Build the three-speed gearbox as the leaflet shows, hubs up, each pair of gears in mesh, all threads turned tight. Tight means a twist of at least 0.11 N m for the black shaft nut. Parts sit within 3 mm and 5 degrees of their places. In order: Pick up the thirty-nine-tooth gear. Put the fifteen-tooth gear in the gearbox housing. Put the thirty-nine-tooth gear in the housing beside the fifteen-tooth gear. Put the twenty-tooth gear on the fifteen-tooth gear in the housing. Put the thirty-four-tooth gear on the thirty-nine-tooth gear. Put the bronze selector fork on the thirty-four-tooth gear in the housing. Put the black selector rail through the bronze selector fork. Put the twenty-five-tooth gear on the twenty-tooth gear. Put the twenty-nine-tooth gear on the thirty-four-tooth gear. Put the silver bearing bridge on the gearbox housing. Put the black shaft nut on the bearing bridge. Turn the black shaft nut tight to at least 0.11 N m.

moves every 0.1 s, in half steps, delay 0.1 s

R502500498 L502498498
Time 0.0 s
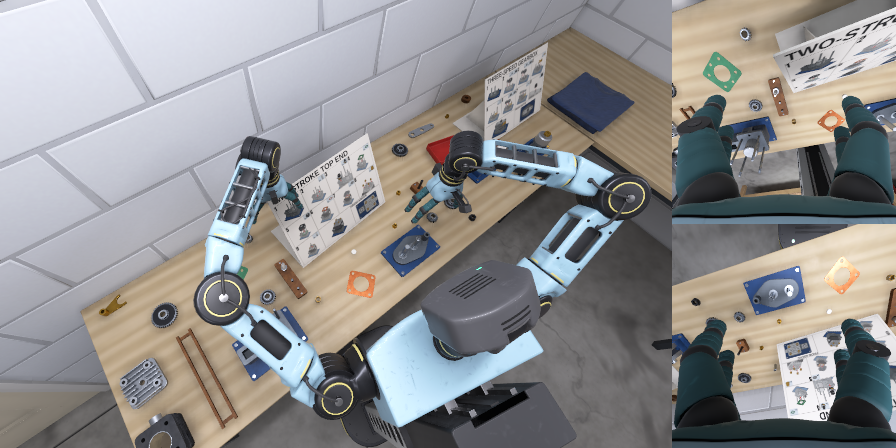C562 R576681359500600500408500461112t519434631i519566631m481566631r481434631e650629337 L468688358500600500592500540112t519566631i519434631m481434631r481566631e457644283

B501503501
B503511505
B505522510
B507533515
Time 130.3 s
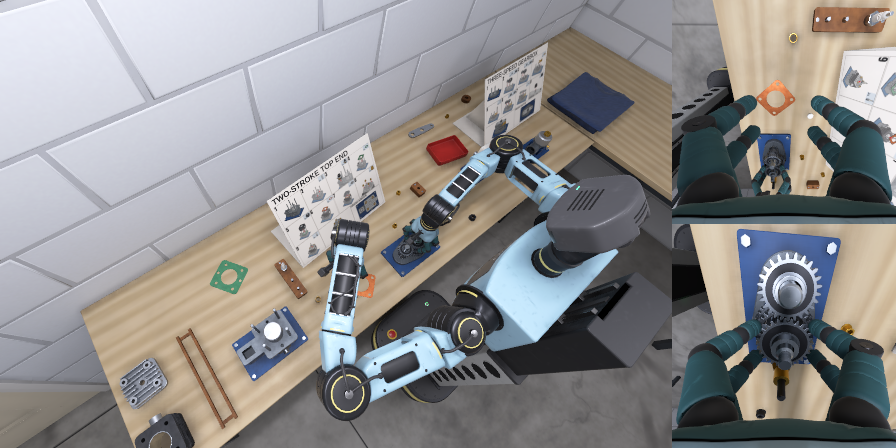C562 R584746363500600501433499574048t519469630i519533631m481535631r481467631e642687412 L518711323500600500438500579053t519535631i519465631m481465631r481535631e514669248

Rt499489501i500509500m500509500r500491500
Rt499494501i500505500m500503500r500495500
Ri500501500r500499500
Rt500501500m500498500
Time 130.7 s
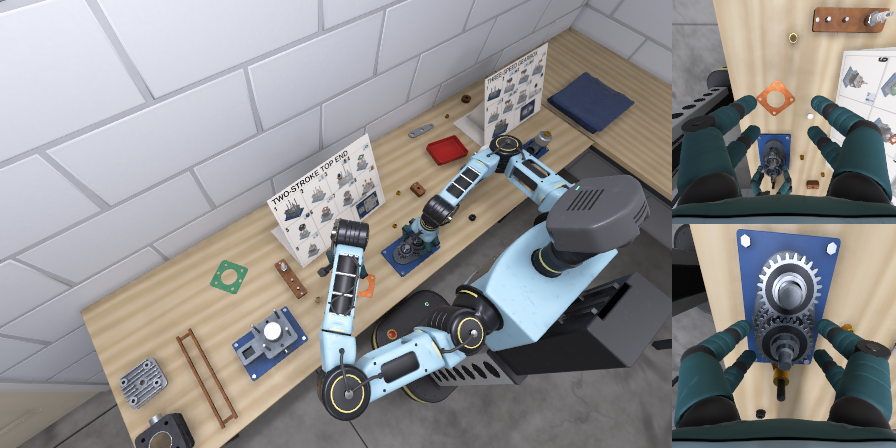C562 R584746363500600501433499574063t518461631i519540631m481540631r481460631e642687412 L518711323500600500438500579053t519535631i519465631m481465631r481535631e514669248

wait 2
R504498500m500499500
R504488500
R504474500t500505500i500495500m500495500r500505500
R502464500498504500500
R502458502498510500500t500505500i500495500m500495500r500505500
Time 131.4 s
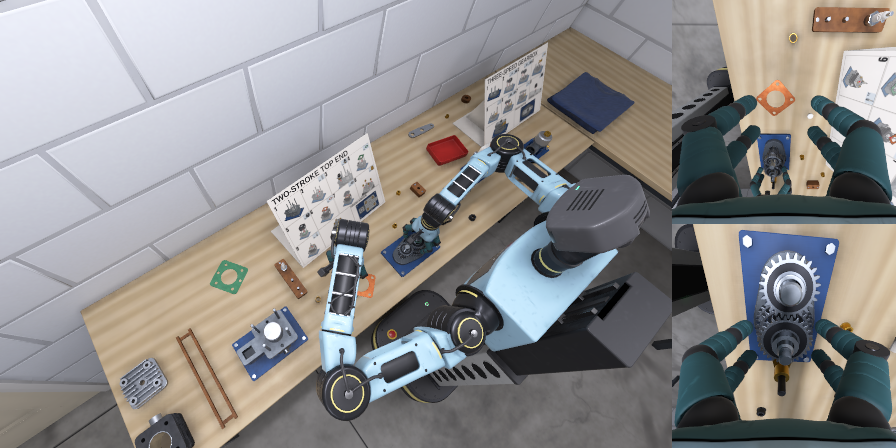C562 R584743363500600501433499574057t518464631i519537631m481537631r481463631e642686412 L518711323500600500438500579053t519535631i519465631m481465631r481535631e514669248

R501458512498528500500t500502500i500497500
R498458524498548500500t500508499i500488499m500488499r500512499
R495464546498572500500t500503500i500496500m500496500r500504500
R492470567500592502500t501500500i500500501m500499500r500501500
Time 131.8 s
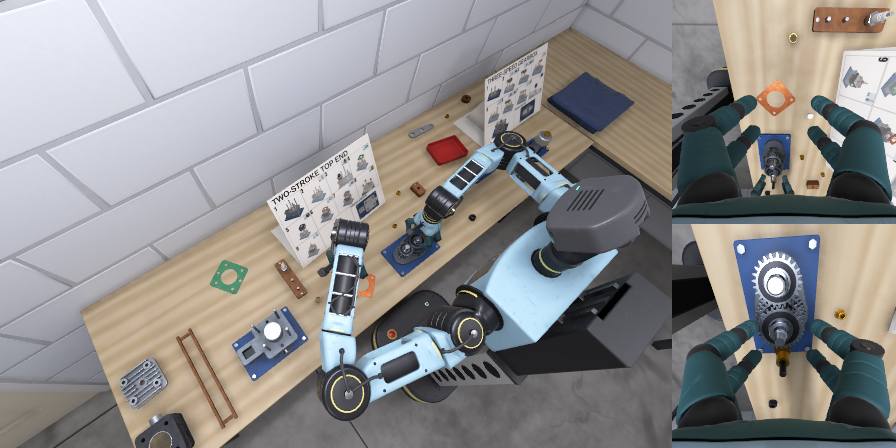C562 R583737366500600500451500587043t518470631i519529631m481529631r481471631e644684413 L518711323500600500438500579053t519535631i519465631m481465631r481535631e514669248

R491478583500608500500t500497500i500504500m500504500r500496500
R490486593500618500500i500503500m500503500
R490492599500624500500t500499500
R491496603502626500500
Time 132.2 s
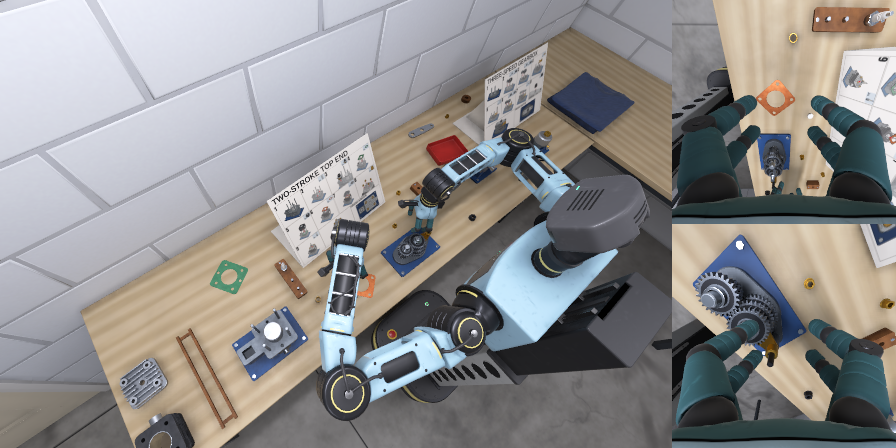C562 R581734380500600499511501599049t518467631i519533631m481533631r481467631e649683415 L518711323500600500438500579053t519535631i519465631m481465631r481535631e514669248

R497496602502626500500
R501498602502626502500
R509498604502626502500
R513498603502624502500
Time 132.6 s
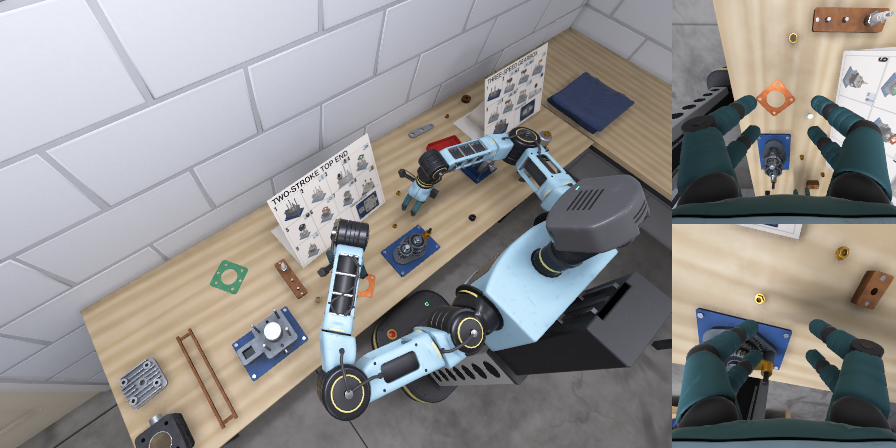C562 R581734396500600500573500569050t519467631i519533631m481533631r481467631e655683417 L518711323500600500438500579053t519535631i519465631m481465631r481535631e514669248

R521498601500624500500
R526498599500626500500
R532498596500626500500
R536500596502626500500
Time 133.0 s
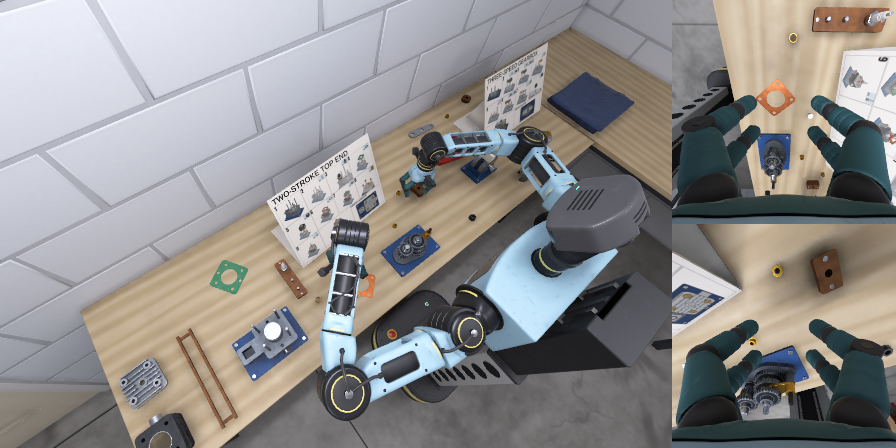C562 R584733413500600499600500506050t519467631i519533631m481533631r481467631e661683418 L518711323500600500438500579053t519535631i519465631m481465631r481535631e514669248

R538502596502624500500
R540504592502622500500
R537510582500612500500
R533516570500598500500
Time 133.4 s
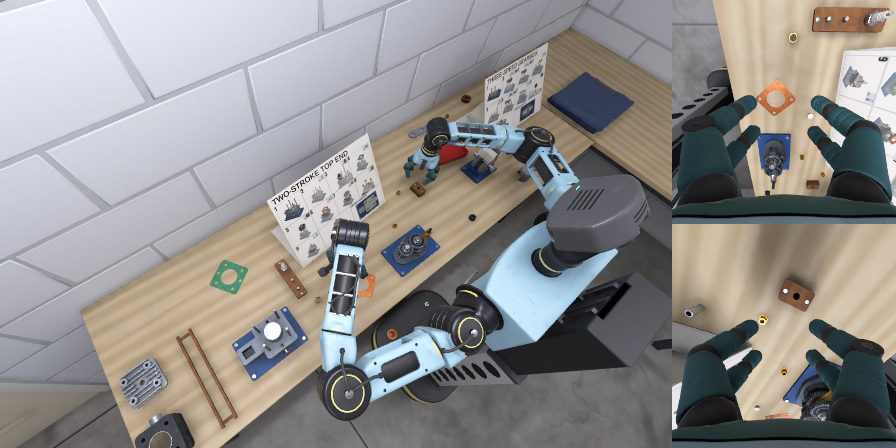C562 R590734427500600500582500442050t519467631i519533631m481533631r481467631e666683418 L518711323500600500438500579053t519535631i519465631m481465631r481535631e514669248

R523522551502578500500e512502499
R516522533502558500500
R509516515502536500500
R504510506
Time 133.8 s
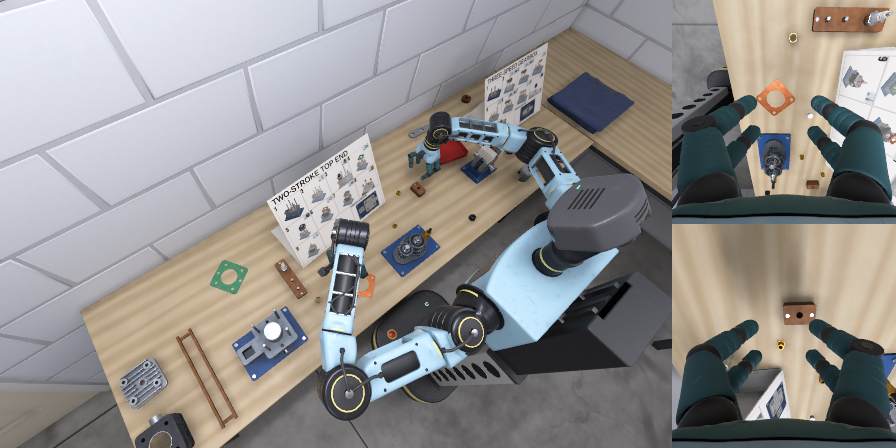C562 R593738434500600500555500417050t519467631i519533631m481533631r481467631e668684418 L518711323500600500438500579053t519535631i519465631m481465631r481535631e514669248

hold
hold
hold
hold
B502497500
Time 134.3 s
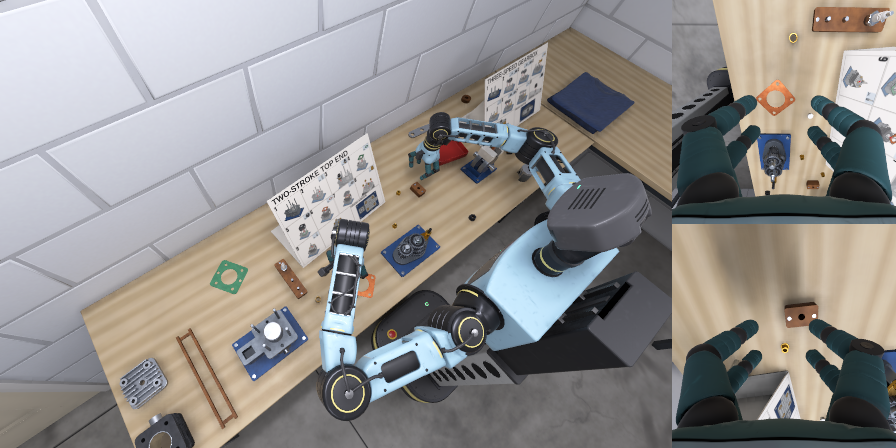C562 R593738435500600500553500415050t519467631i519533631m481533631r481467631e668684418 L518711323500600500438500579053t519535631i519465631m481465631r481535631e514669248

B508490499
B517479499
B526469498
B533460498
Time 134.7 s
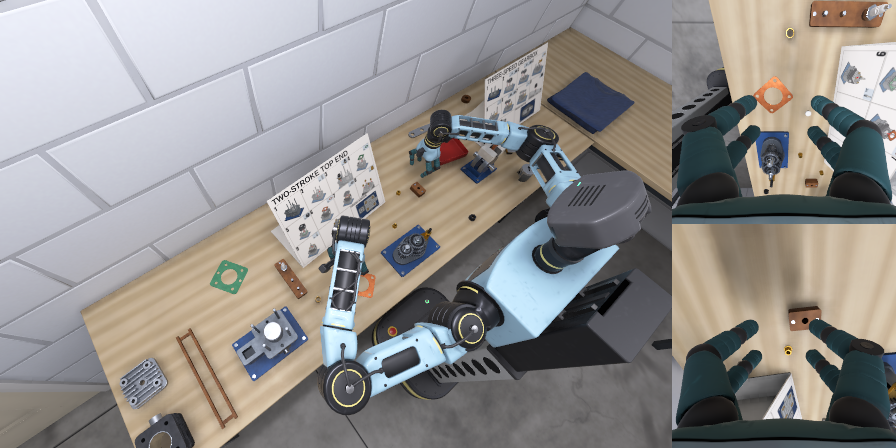C562 R595738441500600501553501415050t519467631i519533631m481533631r481467631e671684428 L520711330500600501438500579053t519535631i519465631m481465631r481535631e516669259

B537455497
B538453497
B537454497
B534458498
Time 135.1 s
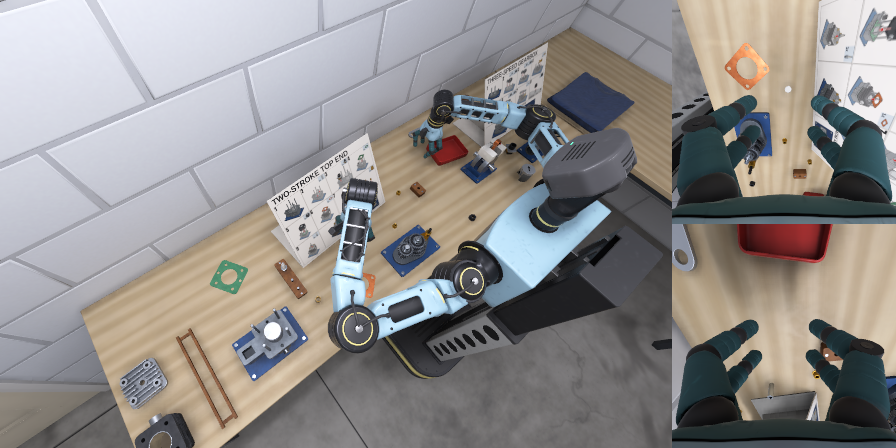C562 R602739468500600500552500414050t519467631i519533631m481533631r481467631e677684453 L526711357500600500439500579053t519535631i519465631m481465631r481535631e522669284

B528465498
B521474498
B513484499
hold
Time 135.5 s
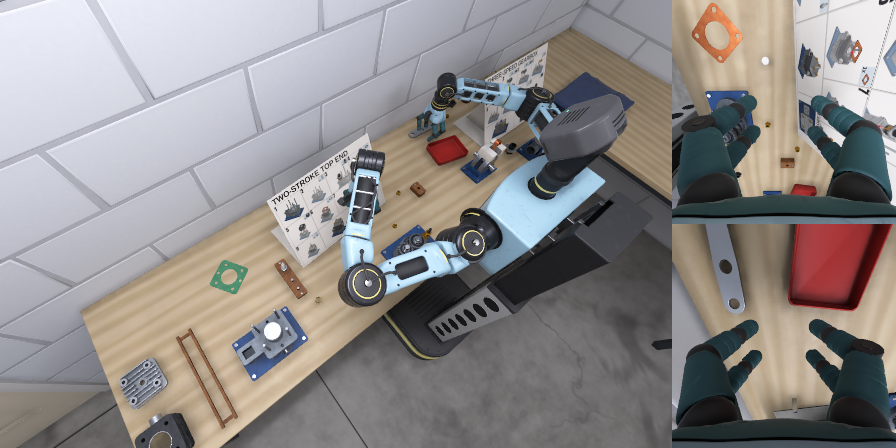C562 R607739486500600500551500414050t519467631i519533631m481533631r481467631e682684468 L531711376500600499440500580053t519535631i519465631m481465631r481535631e525669300

hold
hold
hold
hold
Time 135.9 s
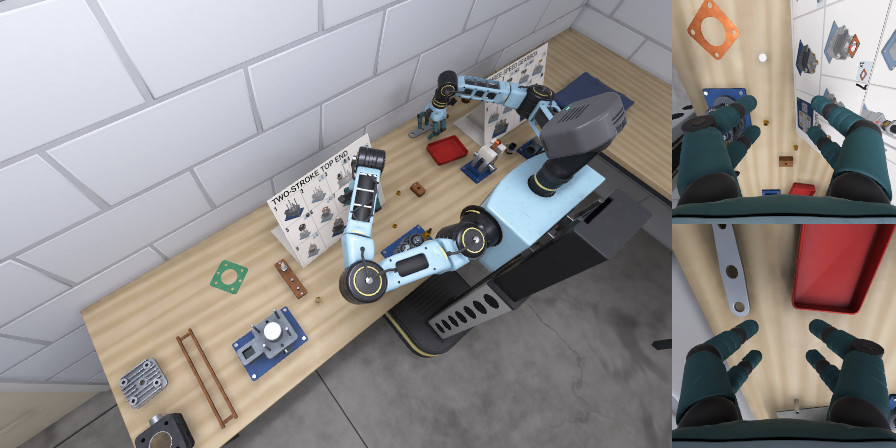C562 R607738485500600501551501414050t519467631i519533631m481533631r481467631e681684468 L530711375500600500440500580053t519535631i519465631m481465631r481535631e525669300

hold
hold
hold
hold
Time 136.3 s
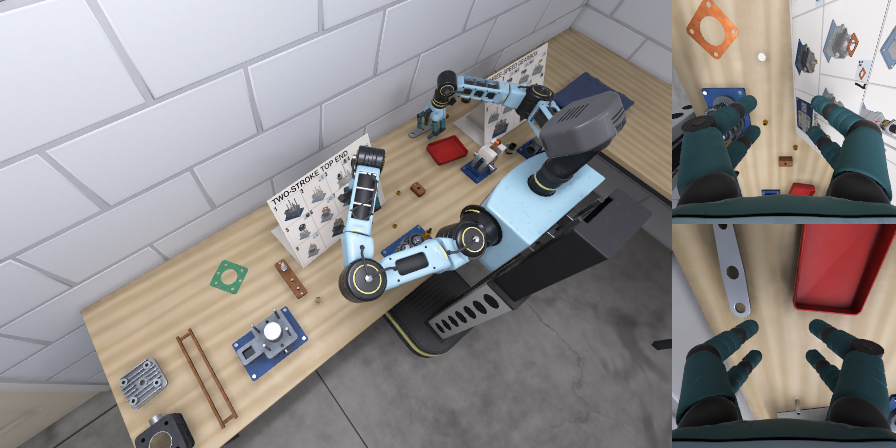C562 R607738486500600500551500414050t519467631i519533631m481533631r481467631e681684468 L530711376500600500440500580053t519535631i519465631m481465631r481535631e525669300

hold
hold
R503504518
R506508538
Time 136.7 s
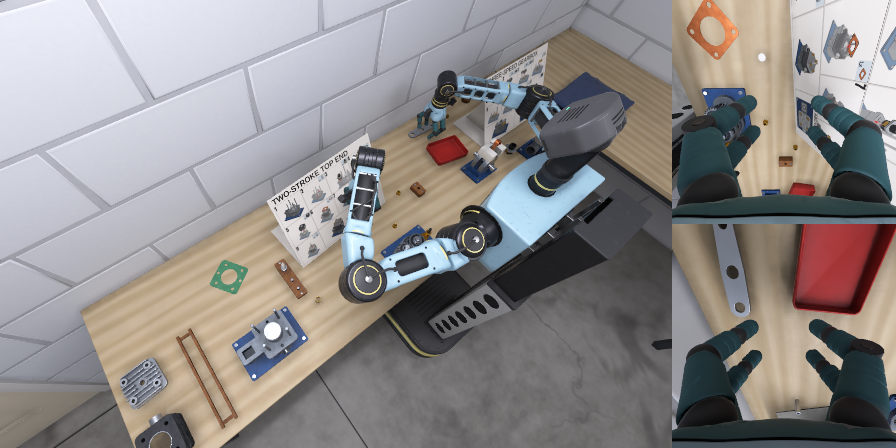C562 R607738486500600500551500414050t519467631i519533631m481533631r481467631e681684468 L530711376500600500440500580053t519535631i519465631m481465631r481535631e525669300

R508514566
R511520583
R512524593
R512528591
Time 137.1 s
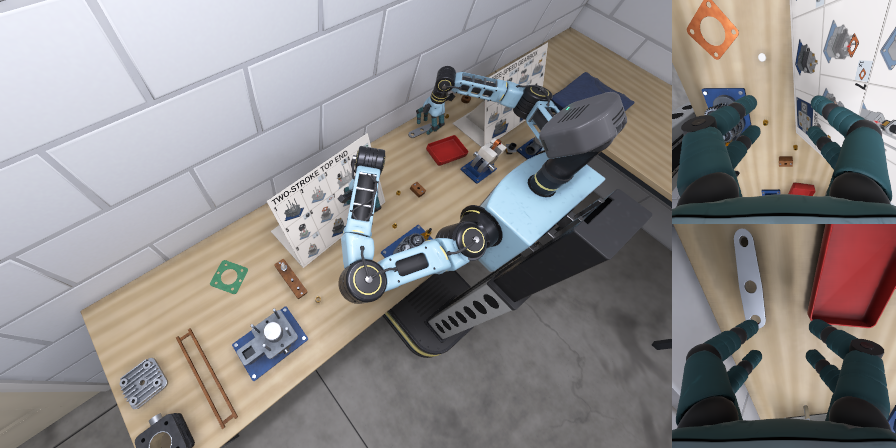C562 R608741498500600500551500414050t519467631i519533631m481533631r481467631e678685468 L530711376500600500440500580053t519535631i519465631m481465631r481535631e525669300

R511538577
R508550558
R506554538
R505550522
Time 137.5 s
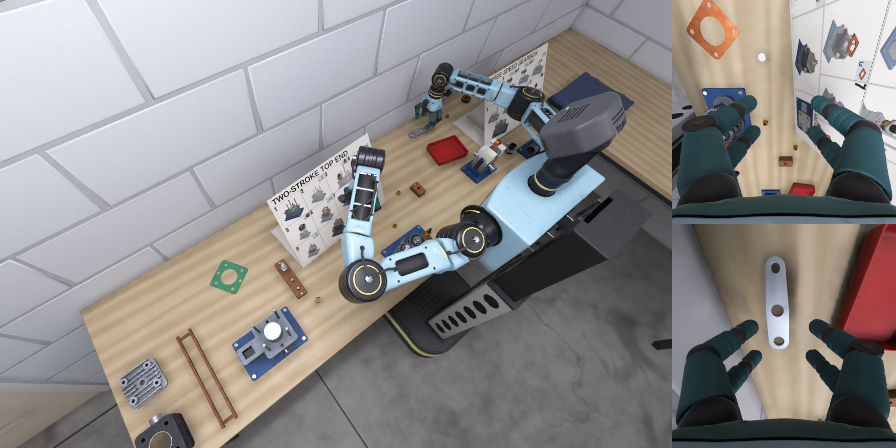C562 R609748509500600499551499414050t519467631i519533631m481533631r481467631e673687467 L530711376500600500440500580053t519535631i519465631m481465631r481535631e525669300

R503534510
hold
R502506500500500500500
hold
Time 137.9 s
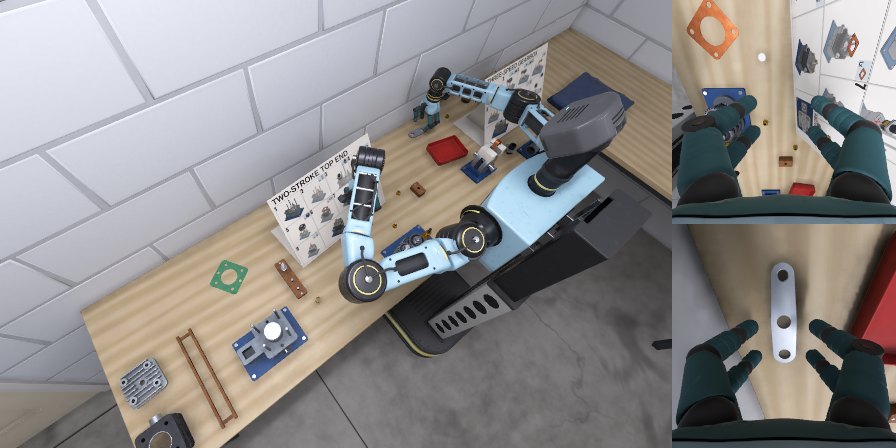C562 R609753510500600500551500414050t519467631i519533631m481533631r481467631e672688467 L530711375500600500440500580053t519535631i519465631m481465631r481535631e525669300

hold
hold
R500516496500498502500
R498532496
R498546496
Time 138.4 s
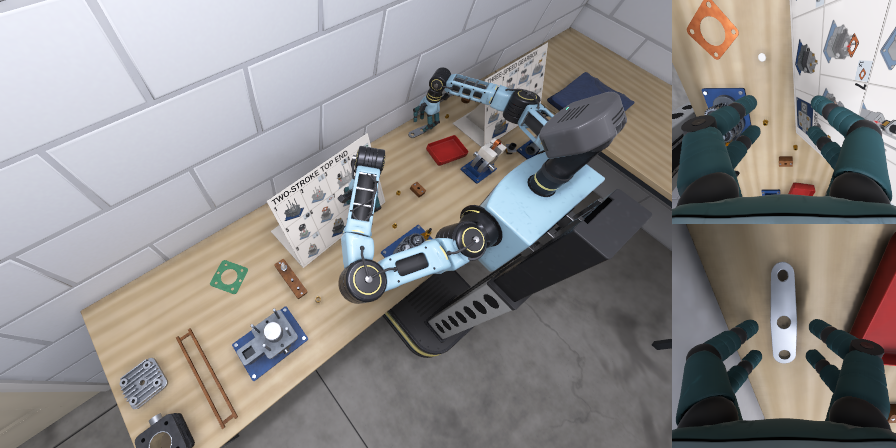C562 R609754510500600500552500414050t519467631i519533631m481533631r481467631e671689466 L530711375500600500440500580053t519535631i519465631m481465631r481535631e525669300

R498546498502498500500
R502540498
R502530498
hold
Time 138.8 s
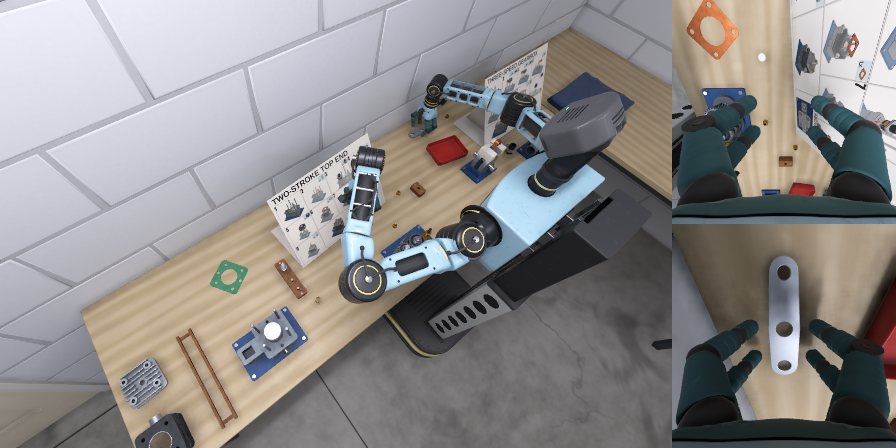C562 R608761510500600500553500415050t519467631i519533631m481533631r481467631e670692465 L530711376500600500440500580053t519535631i519465631m481465631r481535631e525669300

R502508498
hold
Rt500512500i500488500m500488500r500512500
hold
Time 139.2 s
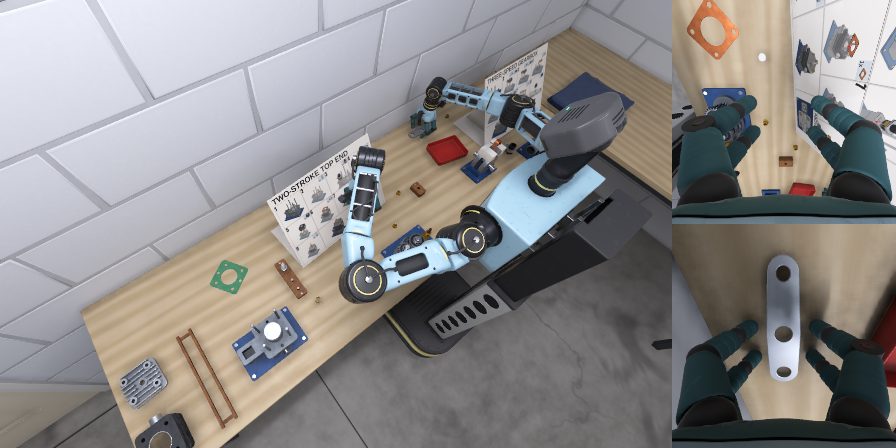C562 R609762510500600500553500415049t519467631i519533631m481532631r481467631e669692465 L530711375500600500440500580053t519535631i519465631m481465631r481535631e525669300

Rt500512500i500488500m500488500r500512500
Rt500505500i500488500m500488500r500511500
Rt500507498i500488497m500488497r500511497
Rt500515494i500475490m500475490r500523491
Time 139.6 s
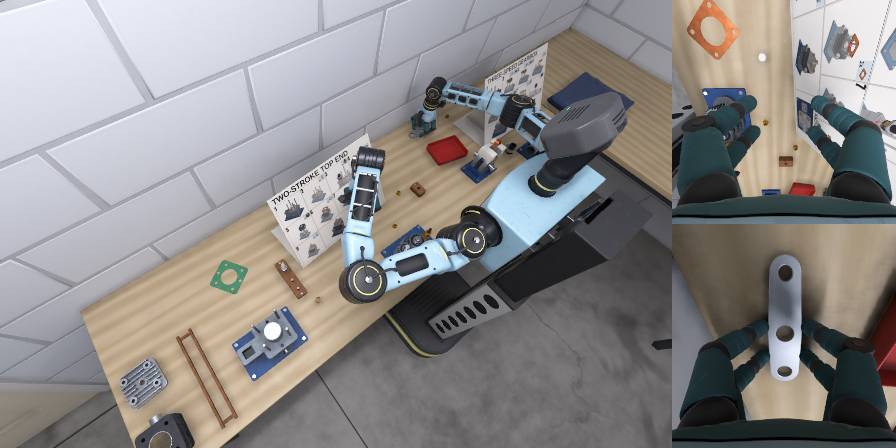C562 R609762510500600500553500415031t519477631i519524632m481525632r481477632e669692465 L530711375500600500440500580053t519535631i519465631m481465631r481535631e525669300

Rt500522490i500465482m500465482r500533483
Ri500466483m500466483
R502500500
R504502500t500513494i500476488m500476488r500523488
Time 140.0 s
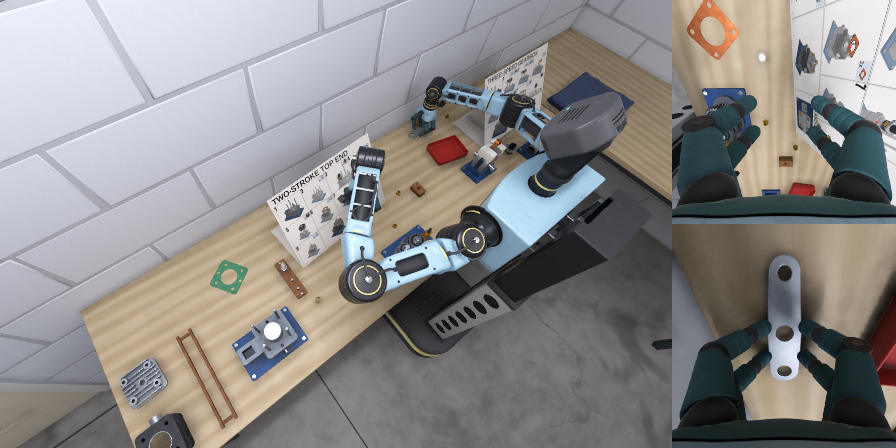C562 R608761510500600501553501415017t519484628i519517629m481517629r481483629e669692465 L530711375500600500440500580053t519535631i519465631m481465631r481535631e525669300

R502494500t500514494i500475487m500475488r500525488
R502488500t500515494i500474487m500474487r500526487
R502478500
R504470498
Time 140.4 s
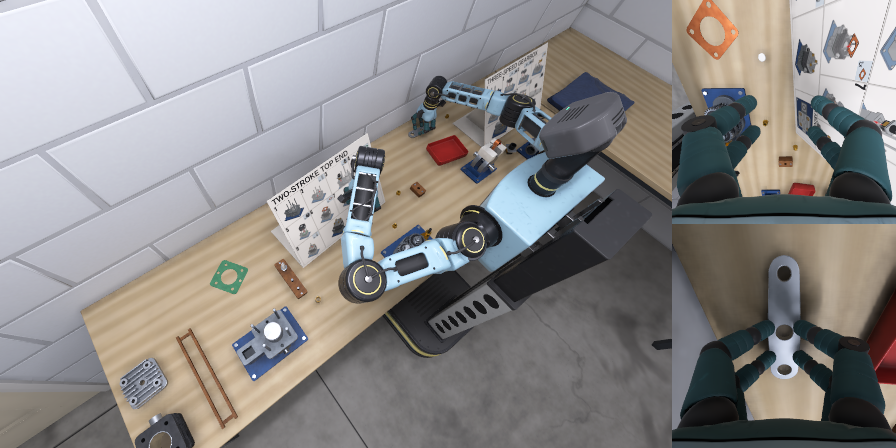C562 R608761510500600500553500415017t519484629i519517629m481517629r481483629e670691466 L530711376500600500440500580053t519535631i519465631m481465631r481535631e525669300

R504472498
R504480498
hold
hold
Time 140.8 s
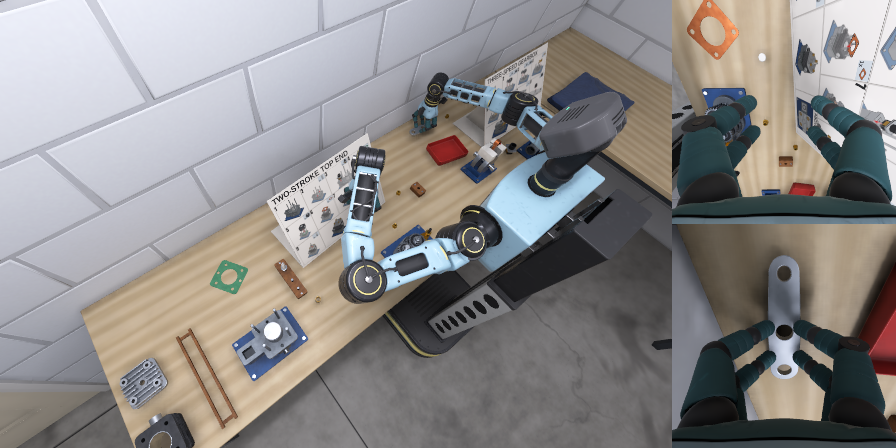C562 R609757510500600501553501415017t519484629i519517629m481517629r481483629e671690466 L530711375500600500440500580053t519535631i519465631m481465631r481535631e525669300

hold
hold
R500476496
R499452490500498500500
R494426474
